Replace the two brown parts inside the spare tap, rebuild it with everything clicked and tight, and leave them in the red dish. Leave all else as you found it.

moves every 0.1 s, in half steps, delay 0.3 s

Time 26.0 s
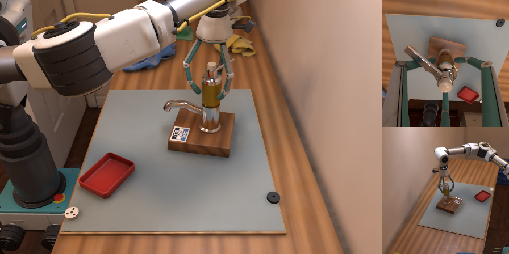C539 R514620431499600501437500422055t500466699i530518699m471517699e454561366

R499498502497648501500
R499496502500648500500
R497498501500648500500e496488500
R496498502500648500500
R496498502498646499500
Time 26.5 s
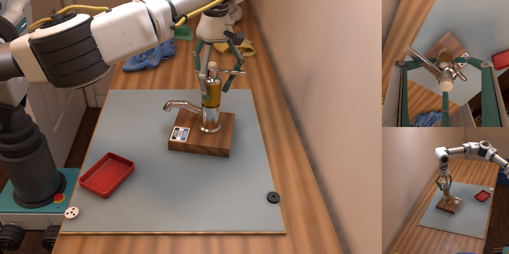C539 R514620431499600500400499510055t500466699i530518699m471517699e453558367

R498496503498646499500
R496498502500646500500
R499496502500648500500e497484505
R499498502500648500500
R499496502500648500500
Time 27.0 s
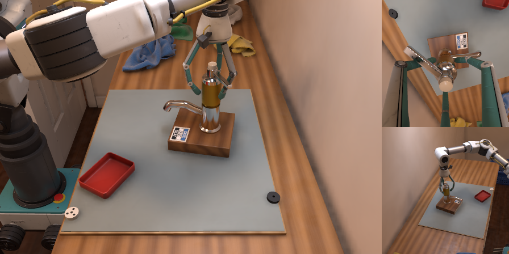C539 R514620431500600500444500583056t500466699i530518699m471517699e452556367

R496498502500640500500
R499498502500604500500
R497498501500562500500
hold
hold
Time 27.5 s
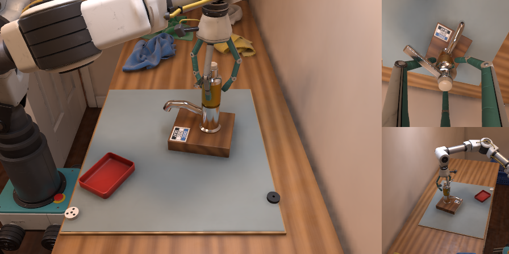C539 R514620431500600500536500593056t500466699i530518699m471517699e451552368

hold
R498498503
Rt500501501i499499501m502499501
R498498503500498500500t500504501i497498501m504497501
R499498502500496500500i496497500m504497500
R499498502500494500500t500502499i498499499
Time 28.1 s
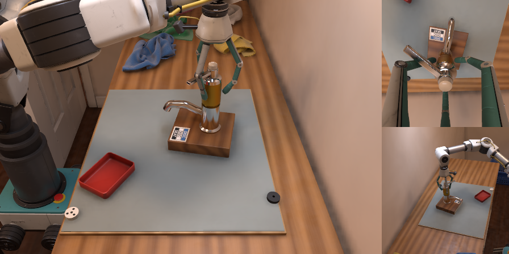C539 R514620431500600501553500585055t500466699i530517699m471517699e451552368

R497498501500492500500t500507498i492495498m509495497
R496496502500488500500t500513497i484491496m516491495
R496496502500478500500t500517496i479487494m521488493
R498496503500454500500e504502500
R498496503500426500500m522489493
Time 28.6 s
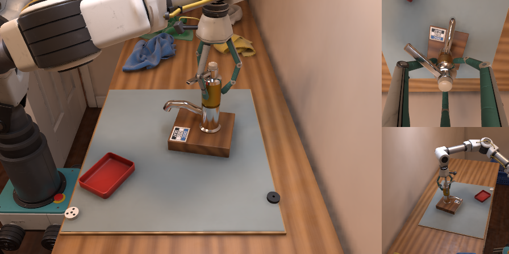C539 R514620431500600501550500586046t500470699i526515699m475514699e451552368

R498496503500396500500t500514496i482488494m521490494
R499496502500372500500m520490494
R499496502500358500500
R499496502501350498500
R498496503501348498500t500515497i480488494m521489494
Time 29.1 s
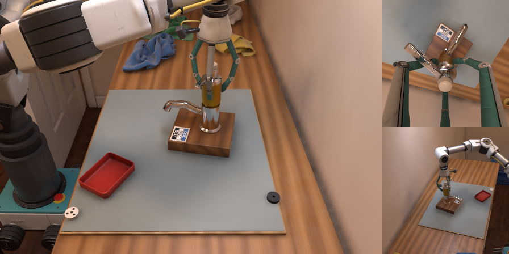C539 R514620431499600501511500599045t500471699i525515699m475514699e451552368

R499496502501346498500e507520497
R498496503501346498500
R499496502501346498500
R499496502501346498500t500513497i482488494m519490494
R499496502501346498500t500512497e505516499
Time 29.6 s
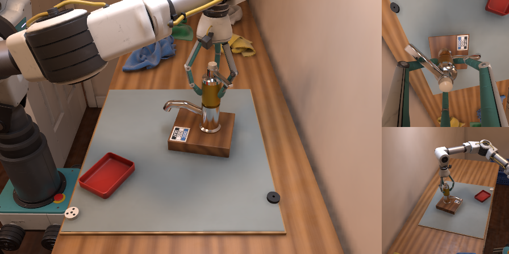C539 R514620431499600501417499555045t500471699i525515699m475514699e453557367

R498496503501346498500i484489495m518490495
R498496503499346497500t500511498m517491495
R498496503501346498500
R499496502500346500500
R499496502500348500500t500510497i485489495
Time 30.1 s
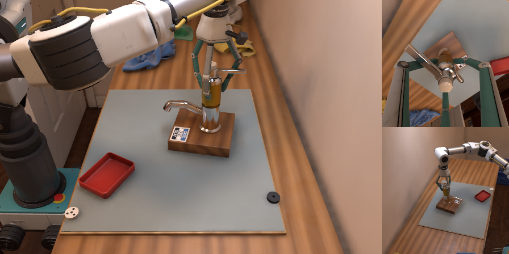C539 R514620431499600501406499467045t500471699i525515699m475515699e453559367

R499496502500348500500t500510498i486490496m516492496e504512500
R499496502501346498500t500509498
R499496502501346498500t500510498i485490496m518491495
R498496503501346498500
R498496503500346500500i486490496m517492495
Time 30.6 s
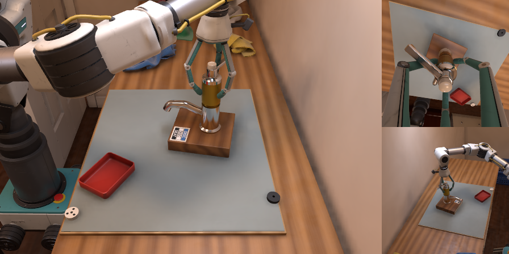C539 R514620431499600500489500401045t500471699i525515699m475515700e455563367

R498496503500346500500i487490496m517493495e507512504
R498496503500346500500t500510498
R498496503500346500500i487491496
R498496503502346501500
R498496503500346500500
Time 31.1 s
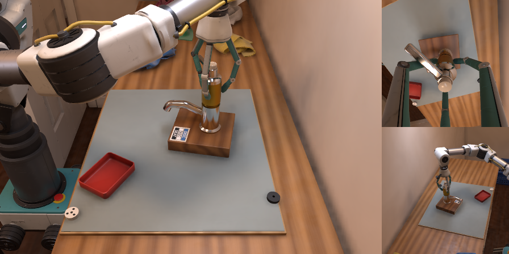C539 R514620430500600500572500431045t500471699i525515699m475514699e455565366

R498496503500354500500e505510503
R498496503500392500500
R498496503500436500500
hold
hold
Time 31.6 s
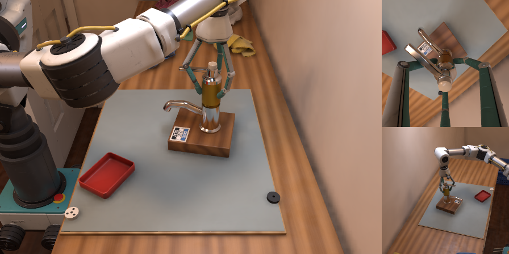C539 R514619431500600500597500524045t500471699i525515699m475514699e456567367

hold
hold
R498496503500504500500t500508498i490493497m512495497
R498496503500508500500t500503499i497498499m504498499
R498496503500522500500t500499500i501500500m499500500
R496496502500542500500t500499500i501501500m499501500
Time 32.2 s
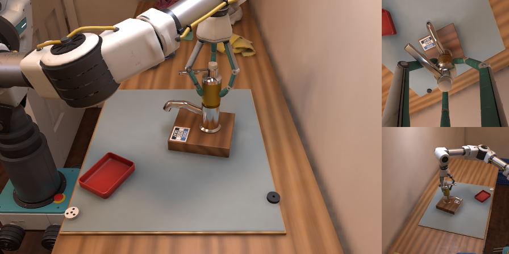C539 R514619431500600500591500542045t500470699i525515699m475514699e456567367

R496496502500576500500t500499500i501501500m499501500
R497498501500608500500t500498500i502502500m498501500
R497498501500632500500t500497500m498501500e498492499
R497498501497642501500i502501500
R497498501497646501500t500499500
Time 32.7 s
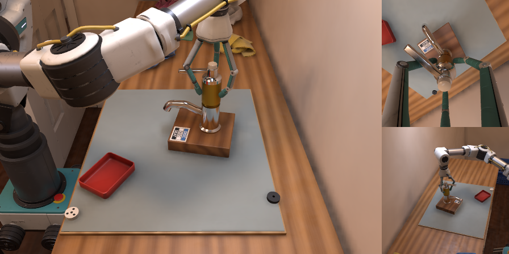C539 R514619431500600501597500524050t500468699i527515699m473516700e456567367

R498496503500648500500
R499498502500648500500
R499498502500648500500e495492497
R497498501500648500500
R496496502498648499500
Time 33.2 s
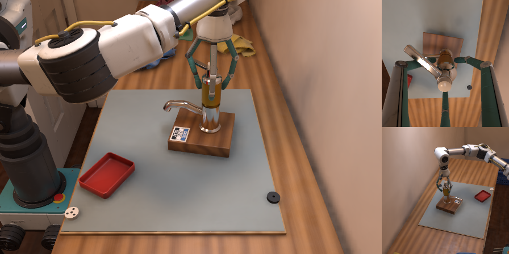C539 R514619431499600500572501430054t500466699i529517699m471517700e455565367

R496496502498648499500
R499498502497648501500
R499498502499648502500e496486502
R499498502500648500500
R498496503500648500500
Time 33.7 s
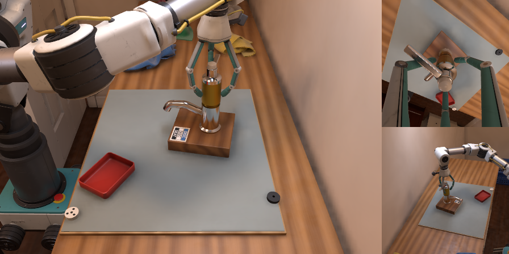C539 R514619431500600500491500400054t500466699i529517699m471517700e454563366

R496496502498648499500
R498498503500648500500m499500500
R498498503500648500500
R497498501500648500500
R497498501499648502500e495486501
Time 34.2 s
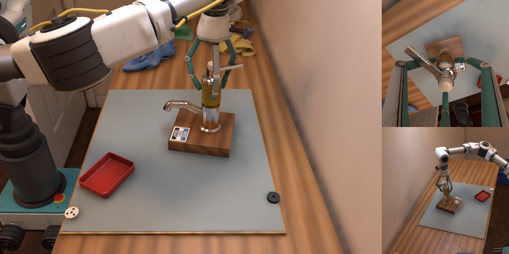C539 R514619431499600500408500461055t500466699i529517699m471517700e453559367

R497498501499648502500
R498496503497648501500
R498496503498648499500
R497498501498648499500
R497498501500648500500
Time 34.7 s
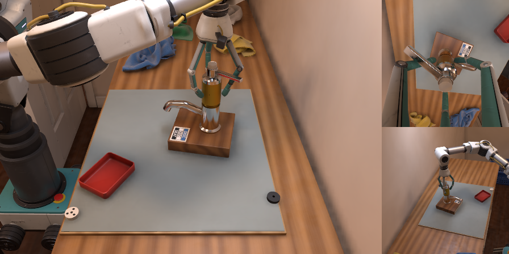C539 R514619431499600501417499555055t500465699i529517699m470517700e452556367

R497498501500648500500
R498498503500648500500e495482504
R498498503500640500500
R498496503500604500500
hold
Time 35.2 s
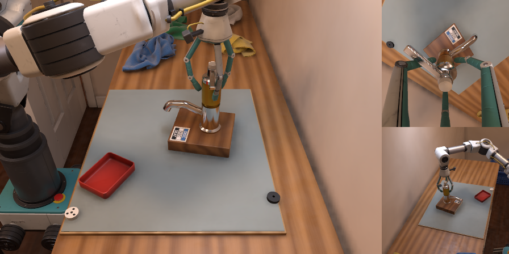C539 R514619430500600500500500600055t500466699i529517699m470517700e451554367

hold
hold
hold
hold
Rt500502500i498499500m503499500
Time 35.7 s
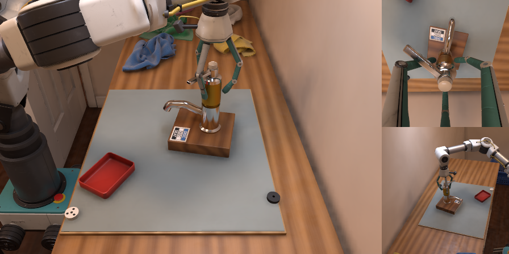C539 R514619431500600501552500585055t500465699i529517699m470517700e451551368

R497498501500498500500t500504500i496498500m505498500
R497498501500496500500t500504500
R497498501500492500500t500501500i499499500m502499500
R497498501500486500500t500506499i492495498m509495498
R499498502500478500500t500513497i484490495m517490495
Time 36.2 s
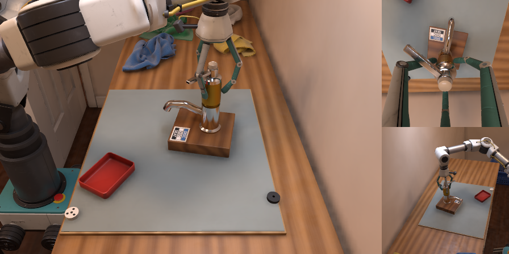C539 R514619431500600501552500585048t500469699i526515699m474515700e451551368

R498498503500454500500t500516496i480487494m521488493
R498496503500426500500
R496496502500394500500
R496496502500372500500m520490494e504514498
R497496501500358500500t500514496i482488494
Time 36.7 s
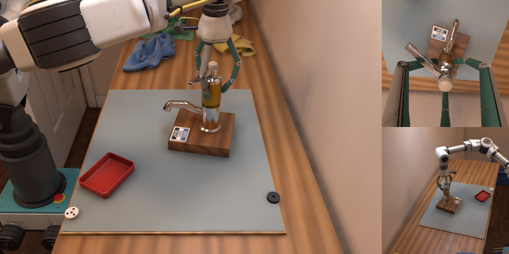C539 R514619431499600501539500592045t500471699i525515699m476514699e451552368

R497496501501350498500m519490494
R499496502501348498500
R499496502501346498500i481487494m520489494
R498496503499346497500
R498496503498346499500
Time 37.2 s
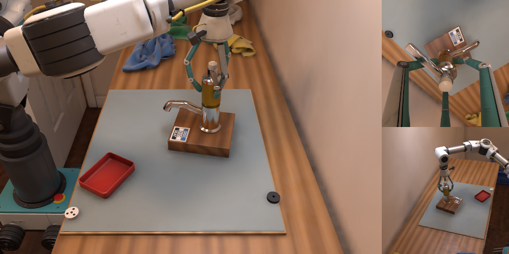C539 R514619431499600501446499584045t500471698i525515699m475514699e452555367

R499496502500348500500e508516502
R499496502500348500500
R499496502501346498500
R499496502501346498500
R499496502501346498500i481486494m521490493
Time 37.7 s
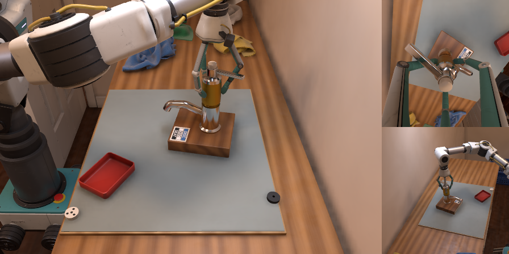C539 R514619431499600500400499508045t500471698i525515699m476514699e453558367

R498496503500346500500e504514500
R499496502500346500500
R498496503500346500500
R498496503502346501500
R498496503503346499500
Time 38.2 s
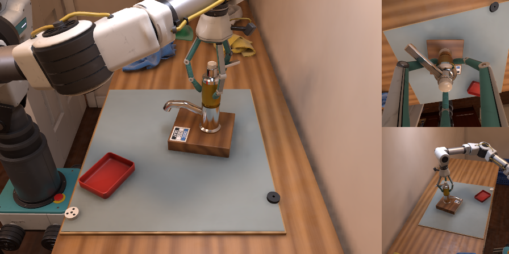C539 R514619430499600500441500419045t500471698i524515699m476515699e454561367

R499496502503346499500
R498496503503348499500e504510500
R498496503500348500500
R498496503500346500500
R498496503500346500500
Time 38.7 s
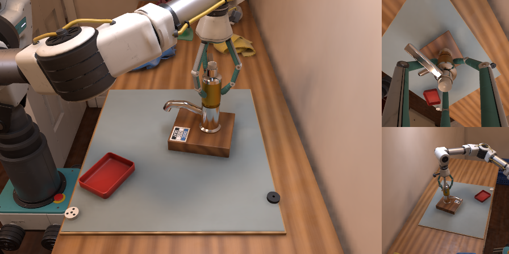C539 R514619430500600500539500408045t500471698i525515699m476515699e455564366

R498496503500346500500
R498496503500346500500
R498496503500354500500
R498496503500392500500
R498496503500436500500
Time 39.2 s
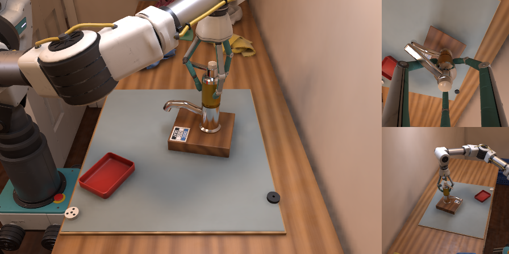C539 R514619430500600500600500495045t500471698i525515699m476514699e456566367

hold
hold
hold
hold
R496496502500502500500t500511498i485490496m515493496
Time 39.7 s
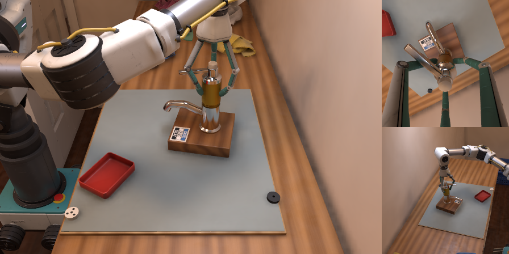C539 R514619430500600500591500541045t500470698i525514699m476514699e456568367

R496496502500508500500t500504500i495497499m505497499
R496496502500522500500t500499500i501500500m499500500e498494499
R496496502499542502500t500499500i501501500m499500500
R496496502499578502500t500498500i501501500m499501500
R499498502499610502500t500498500i502501500m499500500
R497498501500634500500
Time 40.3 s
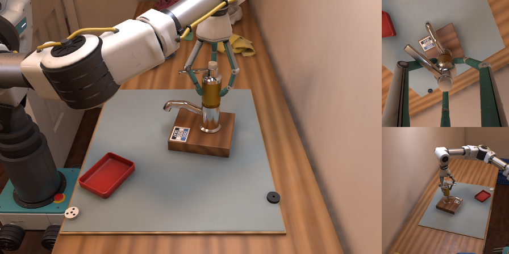C539 R514619431500600501593500538047t500469699i526515699m475515699e456567366

R497498501498644499500
R497496501498648499500e497492498
R497498501498650499500
R498498503500650500500
R499498502500650500500
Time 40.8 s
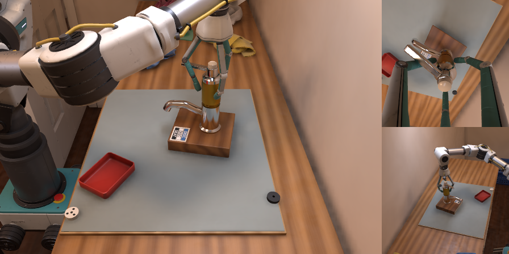C539 R514619430499600500592501462052t500467699i528516699m473516699e455565366

R499498502500650500500e497488501
R499496502500650500500
R496496502500650500500m499501500
R496496502500650500500
R497498501499650502500
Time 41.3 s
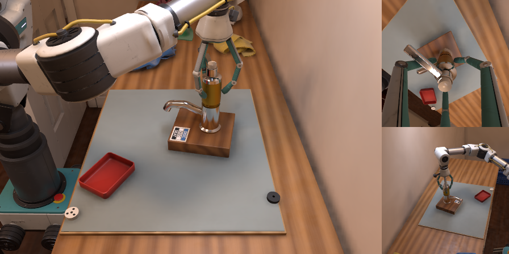C539 R514619430500600500528501404052t500467699i528516699m473516699e455564366

R499498502499650502500
R499498502497650501500i501501500e496488502
R499498502497650501500
R496498502498650499500
R496496502500650500500
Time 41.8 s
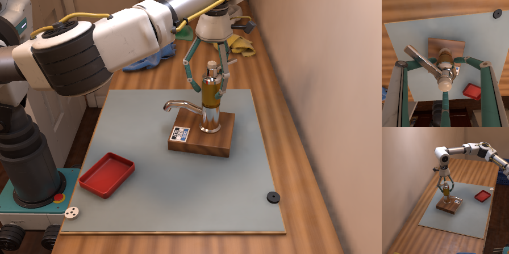C539 R514619430499600501434500425053t500467699i528516699m472517699e454561366

R496496502500652500500e496484502
R497498501500644500500
R499498502500606500500
R498498503498562499500
hold
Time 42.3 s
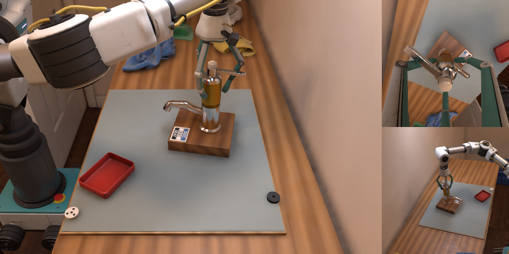C539 R514619430500600501401499515053t500467699i529517699m472517699e453558366

hold
hold
Rm499500500
Rt500501501i498499500m502498500
Rt500504501i496498500m504497500
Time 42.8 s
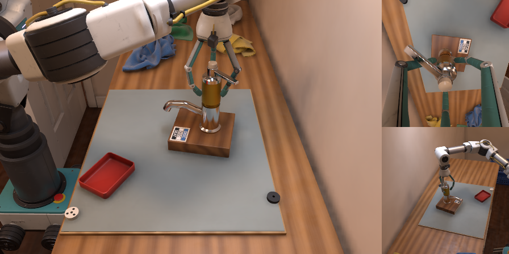C539 R514619431500600500419500558053t500467699i529517699m472517699e452556367

R497498501500498500500
R497498501500494500500t500505500i496498500m501500500
R497498501500492500500t500503499m504498499
R499498502500486500500t500509497i490494497m513493496
R498498503500478500500t500515496i483489495m521488494
R498496503500454500500t500517496i480487494m523487493
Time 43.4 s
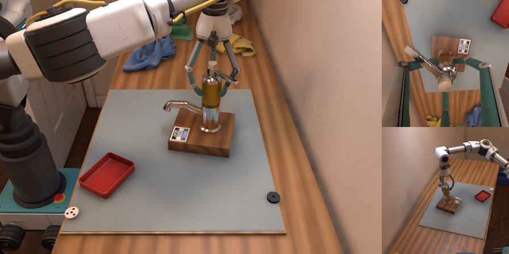C539 R514619430500600500417500556048t500470700i526516699m473515700e452557367

R498496503500426500500
R499496502500394500500i481488494
R499496502500370500500
R497496501500356500500t500516496e507518500
R496496502500348500500
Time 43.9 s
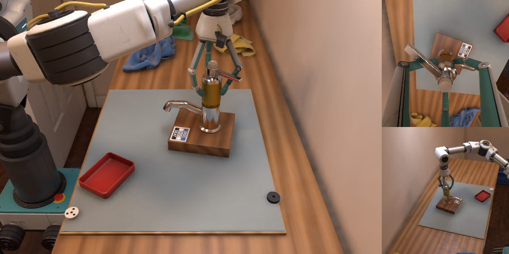C539 R514619430499600500403499525045t500471699i524515699m475515699e453558367

R496496502501346498500
R496496502503344499500e504514498
R497496501502344501500
R496496502500342500500
R496496502500342500500
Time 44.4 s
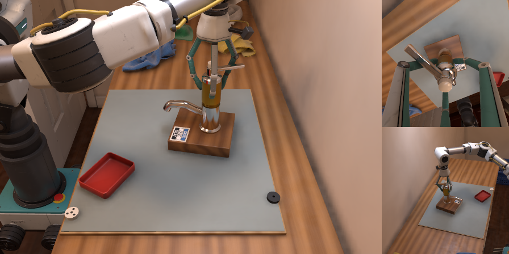C539 R514619430500600500419500441045t500471699i524515699m475515699e454560367

R496496502501342498500
R497494501500344500500
R497494501500344500500e504512500
R497492501500344500500
R497492501502344501500
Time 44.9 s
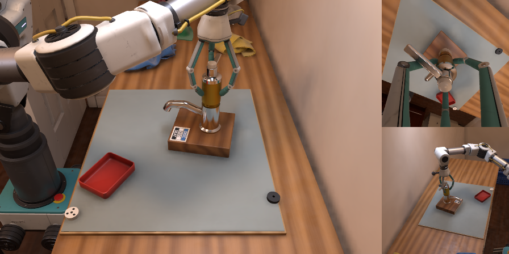C539 R514619430500600500521500402045t500471699i525514699m475515699e455564366

R498490503502344501500
R498490503500344500500
R498492503500342500500i479489493m520486493e502508501
R496492502501350498500
R497492501500390500500
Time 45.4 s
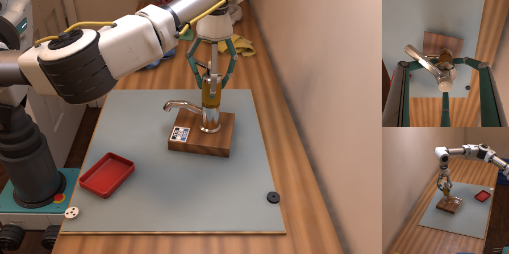C539 R514618430499600500591501458045t500471699i525514699m475515699e455565366

R499492502500436500500
R499494502500472500500
hold
hold
hold
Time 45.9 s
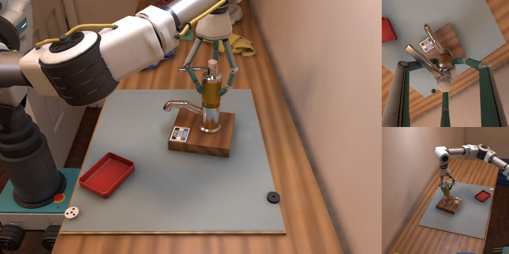C539 R514618430500600500594500534045t500471699i524515699m475514699e456566367

R496490502t500519495i476486492m525484491
R496484502t500526492i468481487m533480487
R496474502t500527492i467481487m534479486
R498464503
R498450503m534479486
R497442505500504500500
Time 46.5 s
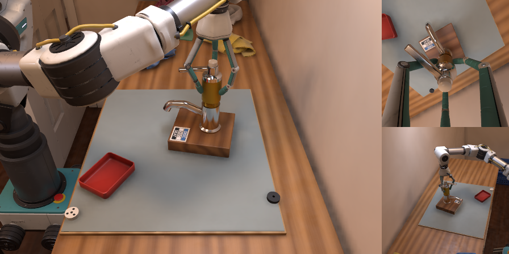C539 R514617430500600500593500537044t500471699i524515699m475514699e456566367

R501436517500520500500
R505438531500538500500e505458538
R513456552497556501500e509456555
R518480571497568501500e516464566
R522504583498582499500e525484571
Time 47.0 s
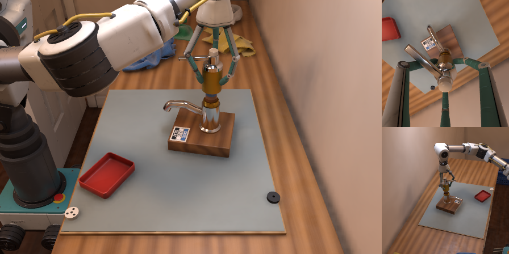C539 R514608431500600501595500532044t500472699i524515699m475515699e456561370

R525522587500592500500e528498570
R523532586501606498500e529504569
R519538584500616500500
R519546581498626499500
R518552574498632499500
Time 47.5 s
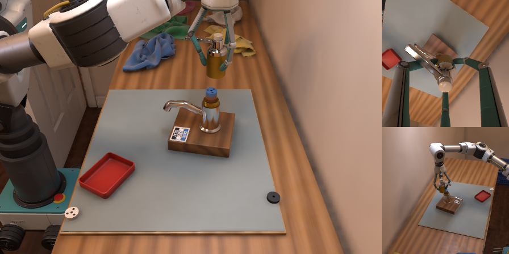C539 R518606443499600500599501489044t500472699i524515699m475515699e459556381

R517560569499636497500
R515566560499636497500i467480486m534478486
R512574554501632498500
R510578546501626498500
R507582539500616500500e514534527
